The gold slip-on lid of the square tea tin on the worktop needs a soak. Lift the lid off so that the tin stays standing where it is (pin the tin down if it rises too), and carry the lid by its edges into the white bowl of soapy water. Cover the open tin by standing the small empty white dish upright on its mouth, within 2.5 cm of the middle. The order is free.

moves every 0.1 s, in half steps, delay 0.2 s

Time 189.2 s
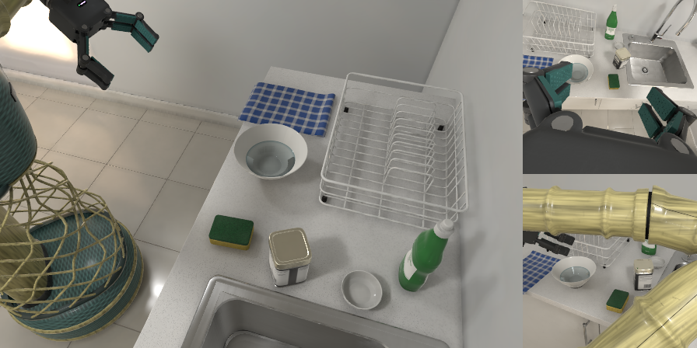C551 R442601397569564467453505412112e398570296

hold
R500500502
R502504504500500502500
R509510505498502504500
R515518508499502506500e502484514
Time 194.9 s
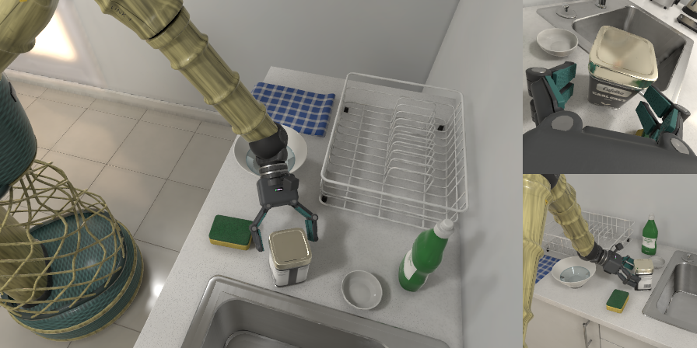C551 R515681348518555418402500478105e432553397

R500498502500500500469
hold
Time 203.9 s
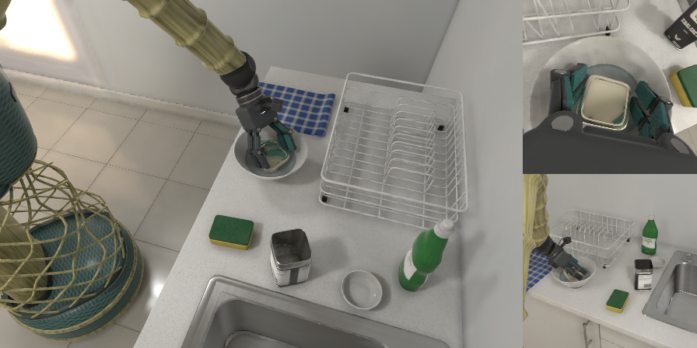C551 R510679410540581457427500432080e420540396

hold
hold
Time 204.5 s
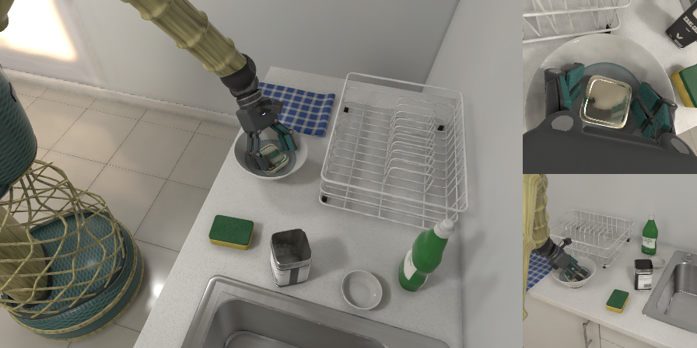C551 R510680410540581457427500432088e420540396

hold
R500480500
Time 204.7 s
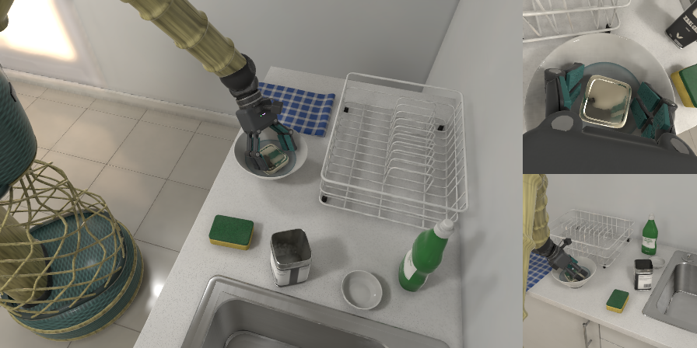C551 R509680410540581457427500432088e420540396

R500460500500500500503e479480490
R500436498
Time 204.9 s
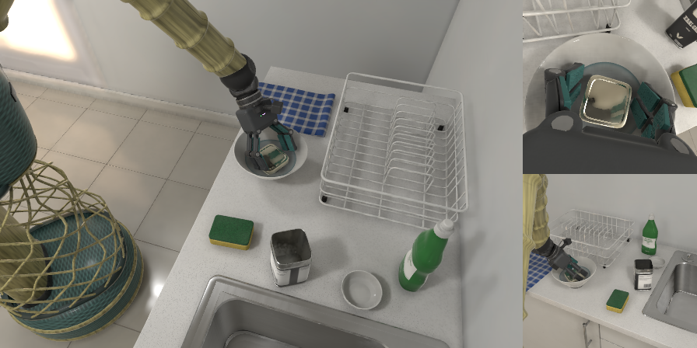C551 R509680410540581457427500432088e420540396

R503422492
R517420470498506498500
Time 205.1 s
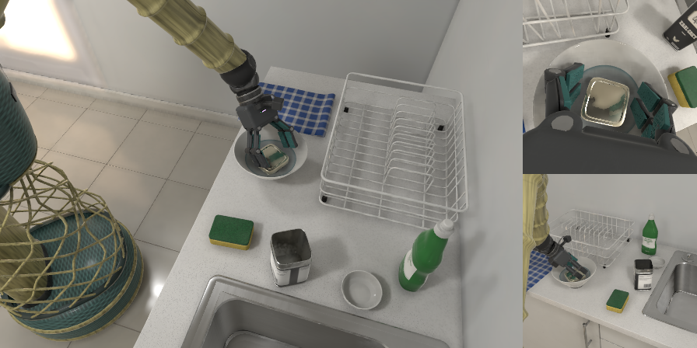C551 R510676410540581457427500432090e418538395

R530428446496512498500
R542444431494516497500
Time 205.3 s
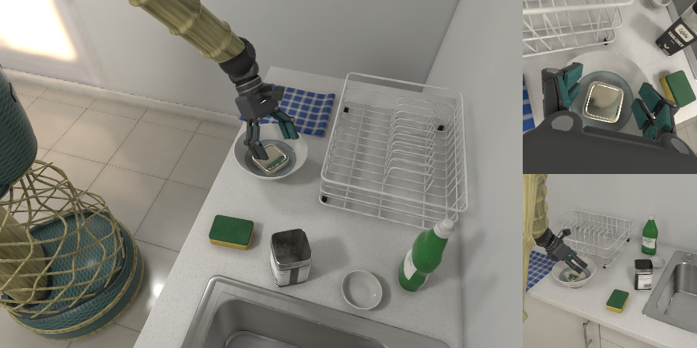C551 R510667409540581457427500431091e414534391

R547460420494518497500
R551472416492520497500
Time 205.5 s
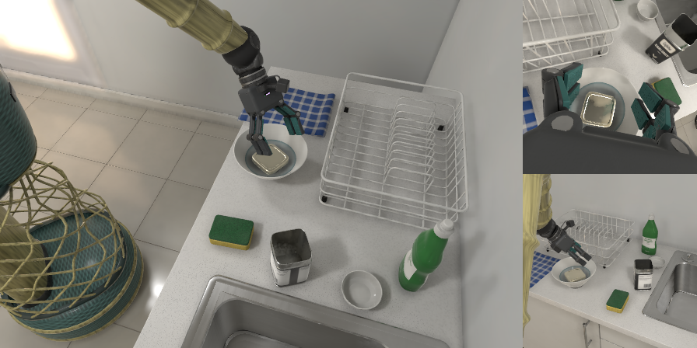C551 R513659403539580454424500435091e412532387

R552482411492520497500
R552492411491520495500
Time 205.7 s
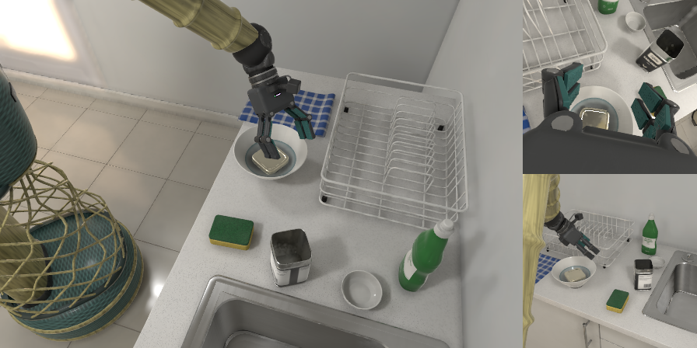C551 R519654395537579450420499440091e413533383

R552498411491520495503
R550504412491520495500
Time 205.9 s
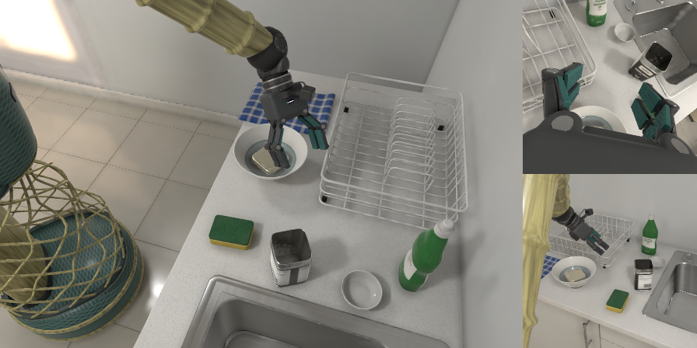C551 R524652385533577445415498447091e415536381

R550510412491518495506
R550520414493518495500e544546497
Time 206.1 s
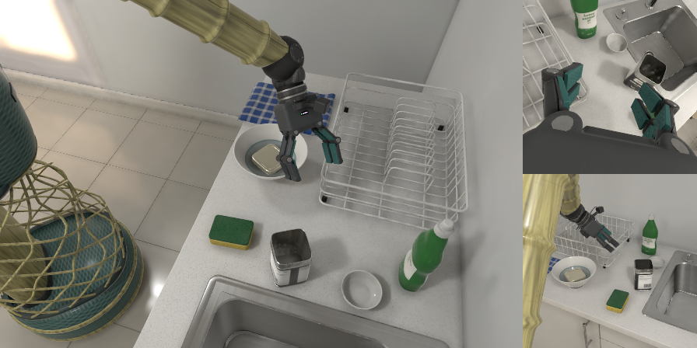C551 R530652375530575441411498454091e419539380

R549530416493518495506
R547542420492518497500
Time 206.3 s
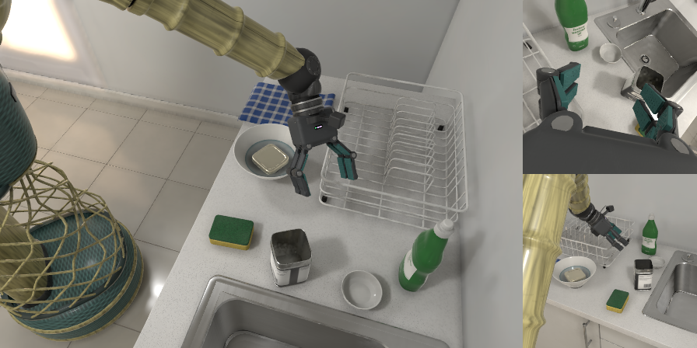C551 R536653365526573437408498460097e424544378

R544552426492516497506
R539556435493512495500
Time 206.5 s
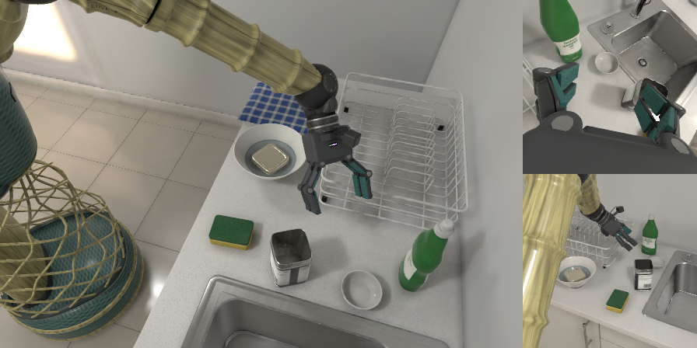C551 R542656355522571434406499467103e429549377

R530554446496510496500
R522540463496508496503
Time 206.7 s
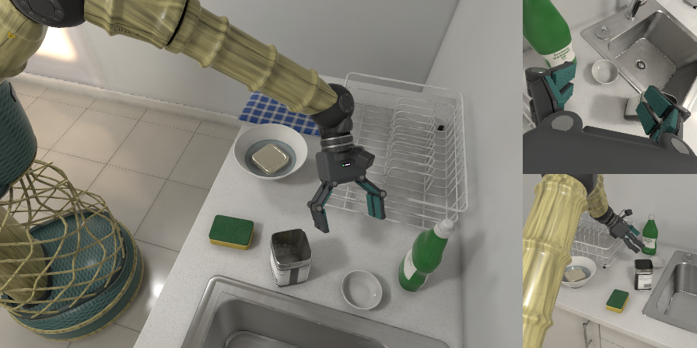C551 R547661347518569430404499474110e435557376

R513526476496506496500
R505512489498502498500
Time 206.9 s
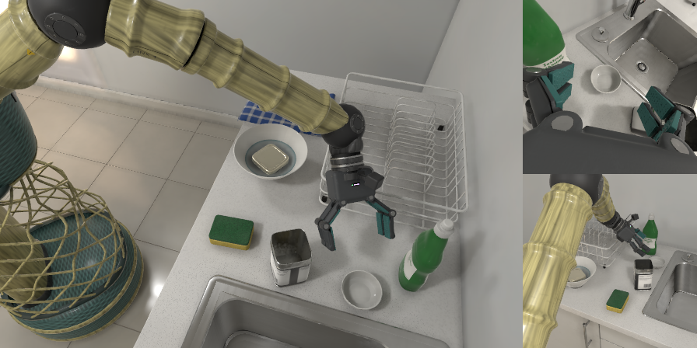C551 R551668340516568429402499478109e439564375

hold
R498498502
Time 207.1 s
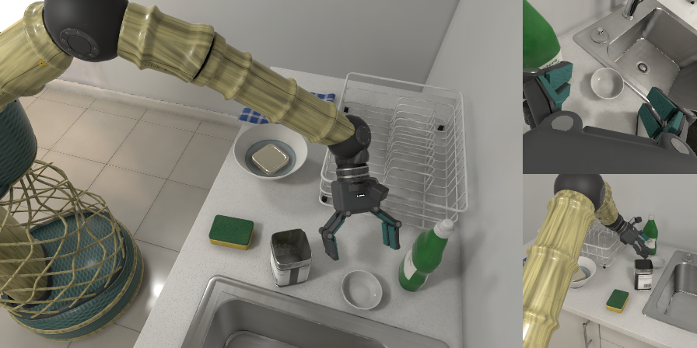C551 R553671337514567427402500481112e442569375

hold
hold
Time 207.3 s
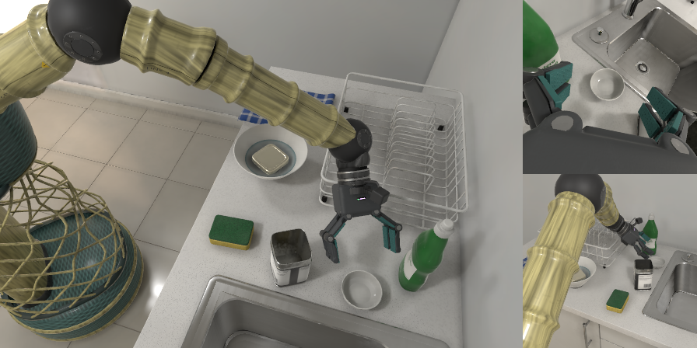C551 R553671337514567427402500481112e442569375

hold
R501508492
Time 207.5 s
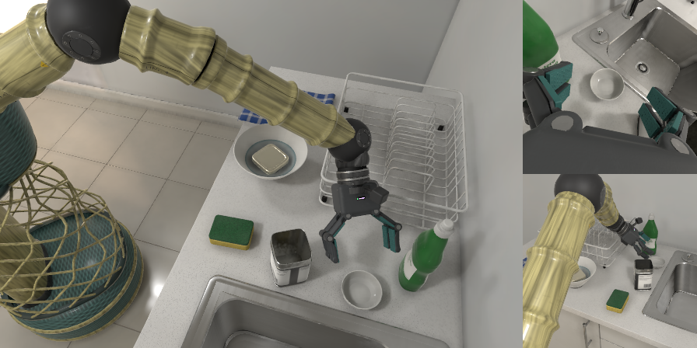C551 R553671337514567427402500480112e442569375

R502520482500500500497
R504538469
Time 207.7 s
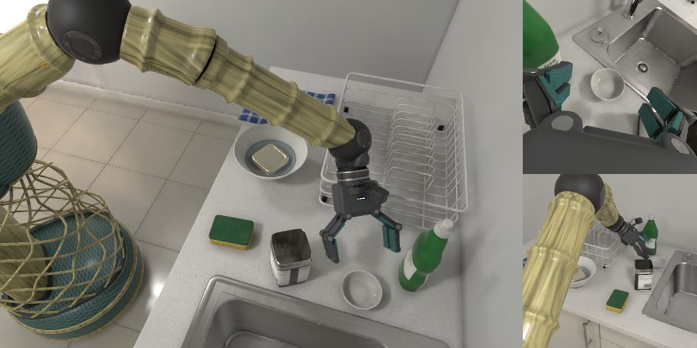C551 R553672337514567427402500480112e442569375

R505548459500500500496
R505550457
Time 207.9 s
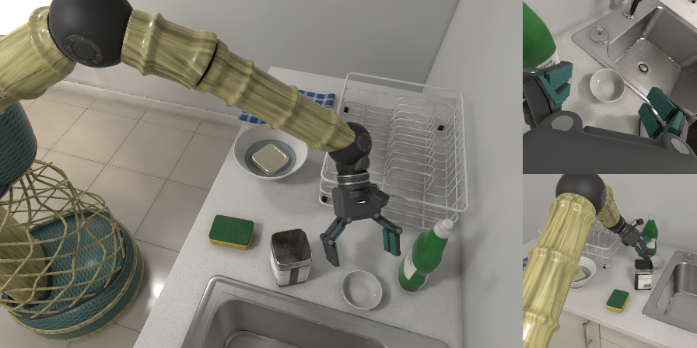C551 R553674335514567427402500481112e443571374

R504544461e515532490
R503532471
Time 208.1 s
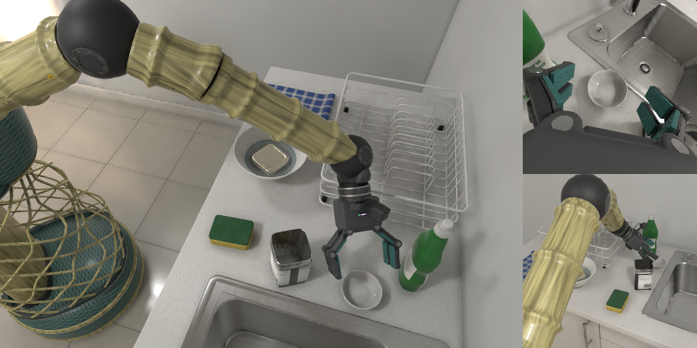C551 R554679331514567427402500481108e445575372

R502522482
R501508492
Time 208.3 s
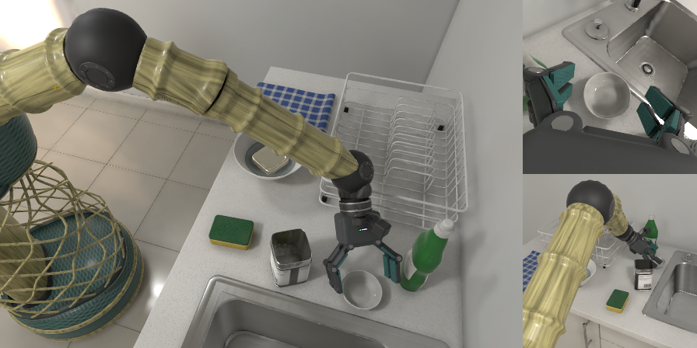C551 R555685326514567427402500481108e446579371

hold
R498498502
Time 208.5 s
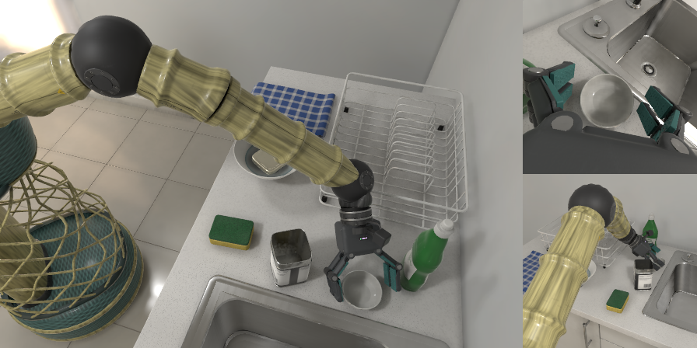C551 R555687324514567427402500481108e447581370

R498498502500500500460
R498498502500500500460
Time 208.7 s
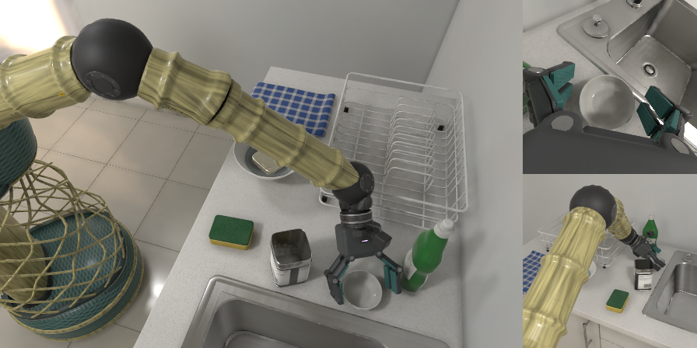C551 R555688323514567427402500481108e447581370

R498498500500500500460
R498498500500500500460
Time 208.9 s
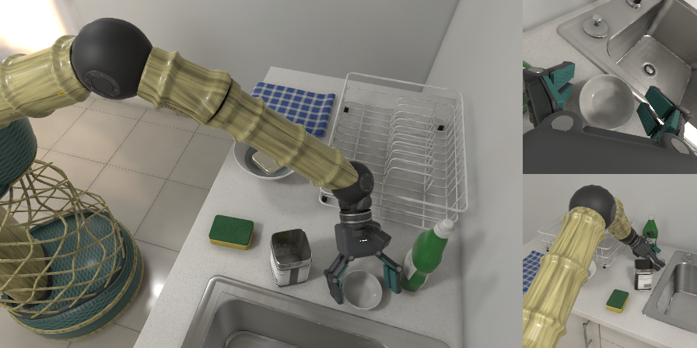C551 R555688323514567427402500481107e447581370

R498500500500500500490
R500498502500500498490
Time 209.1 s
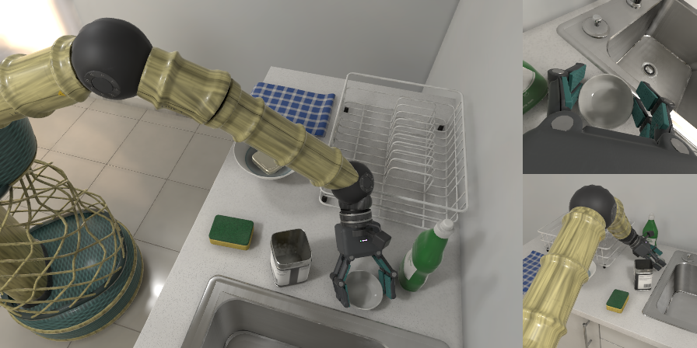C551 R555688323514567427402500481084e447581370

R500498502500500498490
hold
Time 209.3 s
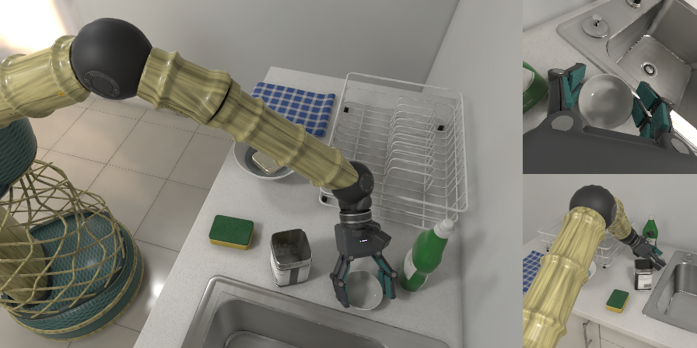C551 R555688323514567427402500481083e447581370

hold
hold
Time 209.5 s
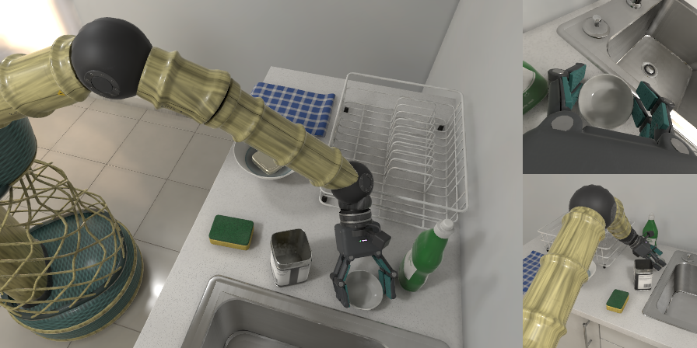C551 R555688323515567427402500481083e447581370

hold
R498484502
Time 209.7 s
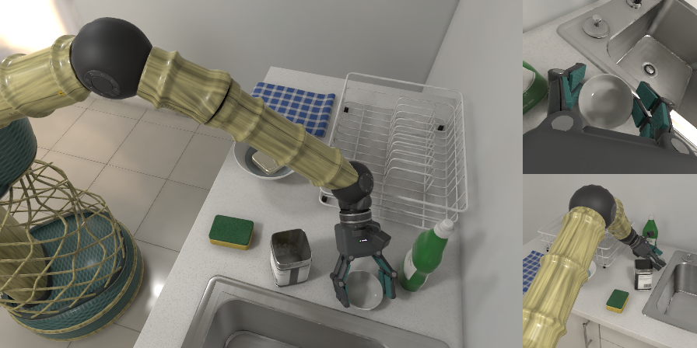C551 R555688323514567427402500481083e447581370

R498466502
R498442502
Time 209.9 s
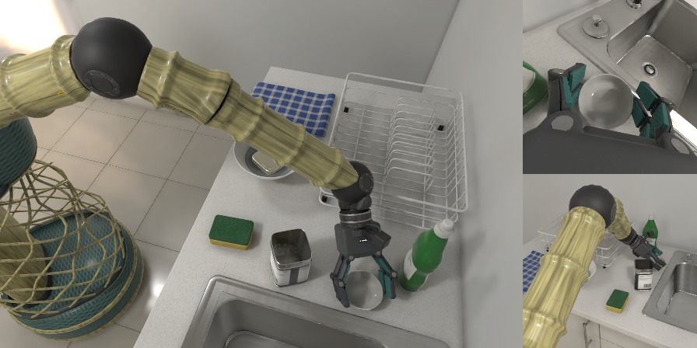C551 R555688323515567427402500481083e447581370

R498424500
R498412500
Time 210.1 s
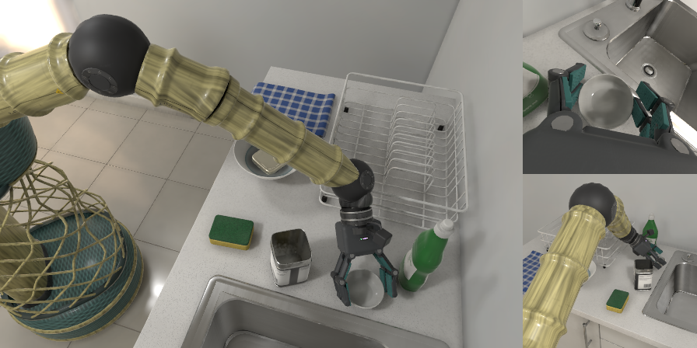C551 R555685323515567427402500480083e446579369

R498408500
R498414502e478460499
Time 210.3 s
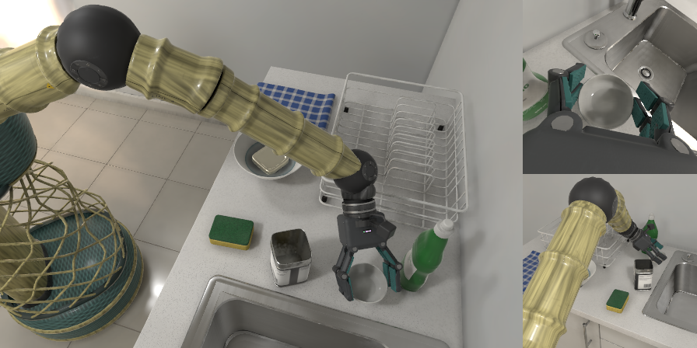C551 R555677323515567427402501480083e444574368

R498426502e480468502
R498444500
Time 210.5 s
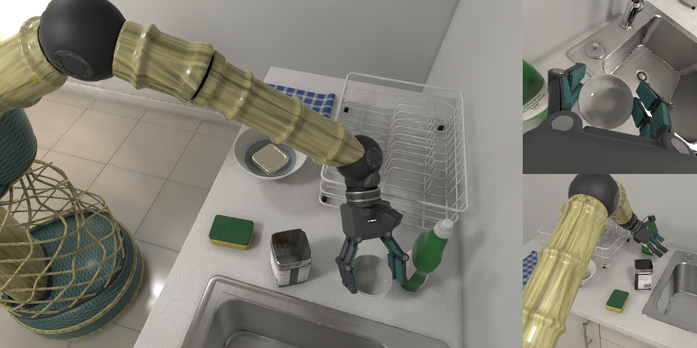C551 R555667323515567427402501480083e441569367

R498464500
R500482500
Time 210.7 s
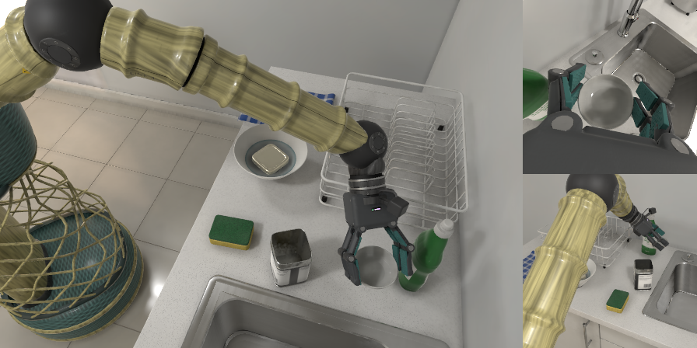C551 R555658324515567427402501480083e439565367

hold
hold
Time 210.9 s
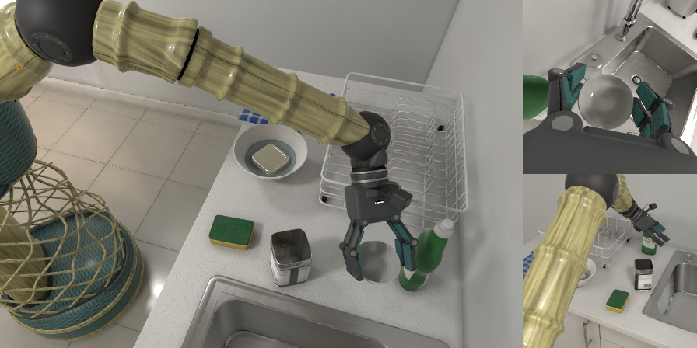C551 R555654323515567427402500480083e437564366

hold
R481498506
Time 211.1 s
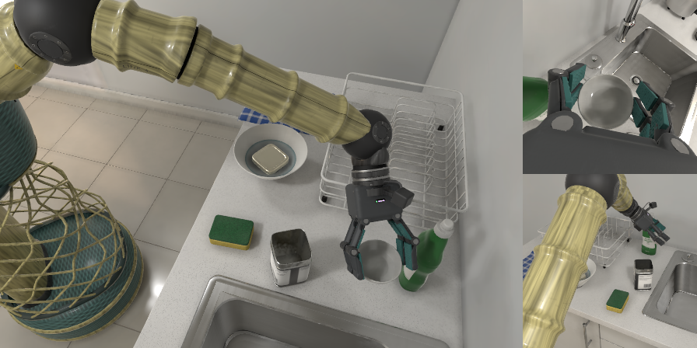C551 R555654323515567427402500481083e437564366

R459498515
R437494525
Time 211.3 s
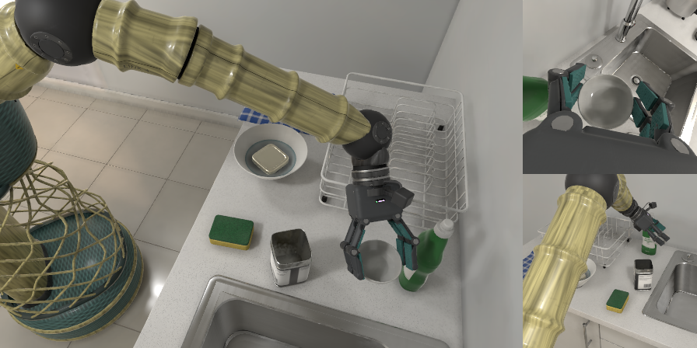C551 R555654323515567427402500481083e437564367

R419492534
R406496537500500502500
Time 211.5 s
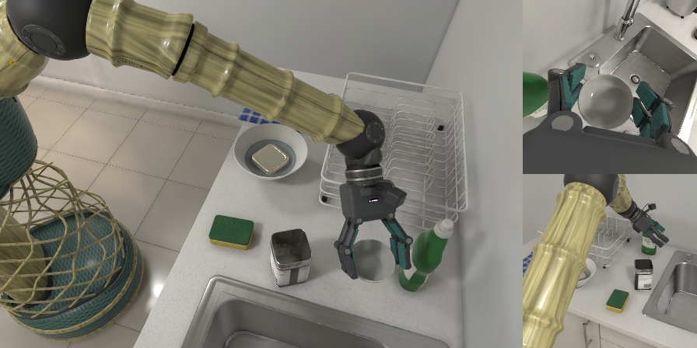C551 R551654325515567427402501480083e435560367

R400498538e450436522
R404500537
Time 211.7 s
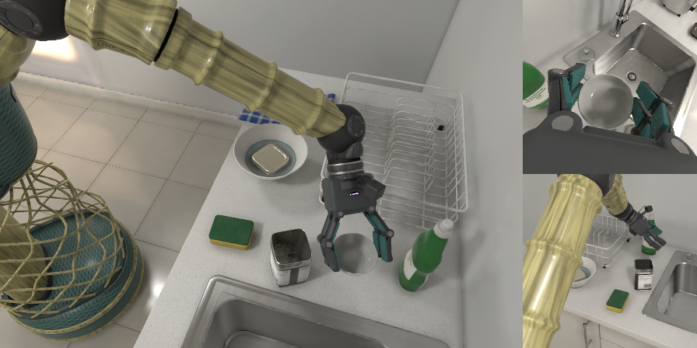C551 R542654328516567427402501480083e430553368

R411504534
R438518523
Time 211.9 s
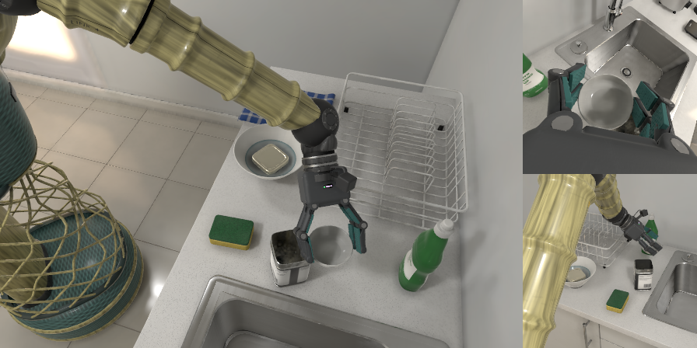C551 R532654332516567427402501479083e424545370

R467532512
R489536505
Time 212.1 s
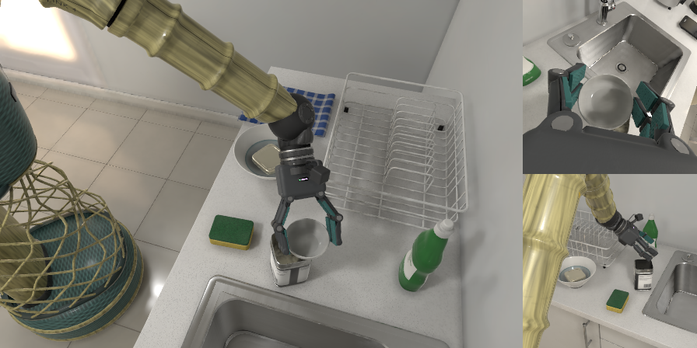C551 R522654336516567427402500479083e419540373

R498530502
R498512502
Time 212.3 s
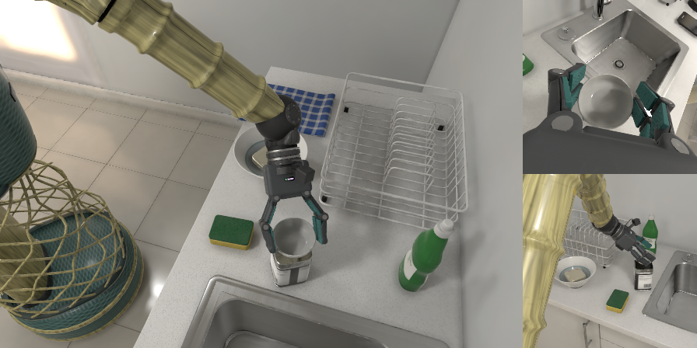C551 R518657337515567427402500480083e419539374

R498500502500500500529
R498498502
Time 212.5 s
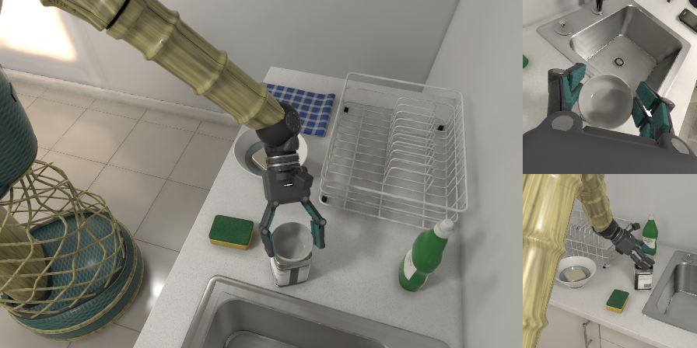C551 R518661337514567427402500480083e421541374

hold
hold
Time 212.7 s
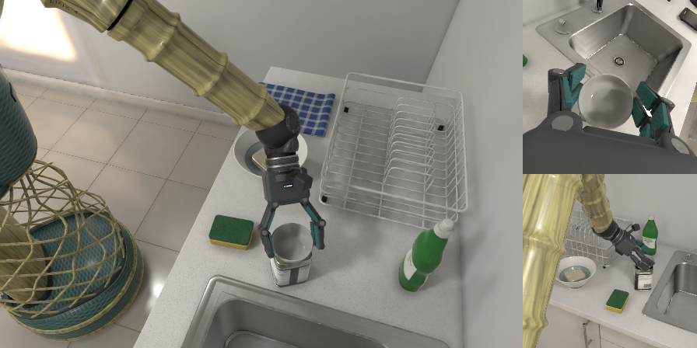C551 R517662337514567427402500480084e421541374

hold
hold
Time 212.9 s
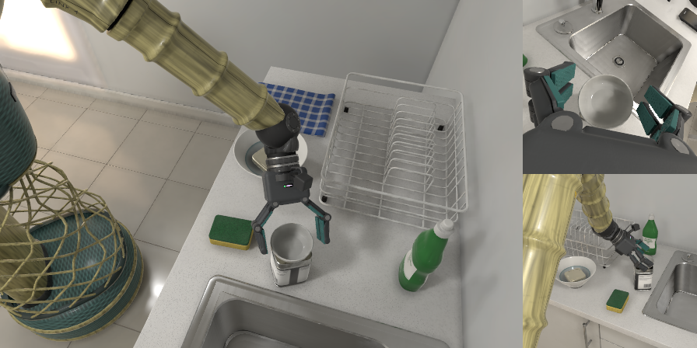C551 R517662337514567427402499480112e421541374

R497486510
R496474519
